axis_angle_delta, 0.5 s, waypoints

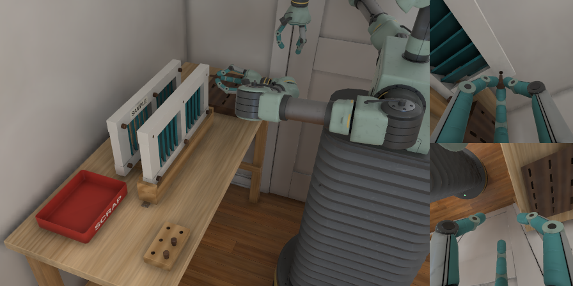R 394 -271 268, 0 0 -100, 64 -77 0, 62, tips 0 -39 147, 33 19 146, -34 20 147. L 600 -70 195, 100 1 0, 0 0 100, 9, tips 0 12 146, 12 -7 146, -10 -6 146. Base. Camera 181 1078 847, 28 -74 -61, -93 -37 2

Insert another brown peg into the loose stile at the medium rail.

right position: 0.0 0.0 0.0; rotation: -0.73 0.67 -0.12 0.1; gripper: 6.2; thumb: 0.0 0.0 0.0; index: 0.0 0.1 0.0; middle: 0.0 0.0 0.0
left position: 0.7 0.1 0.0; rotation: -0.12 -0.52 0.85 1.2; gripper: 1.3; thumb: 0.0 -2.1 -1.3; index: -2.6 1.8 -2.1; middle: 2.6 1.4 -2.0
base: 0.0 0.0 0.0
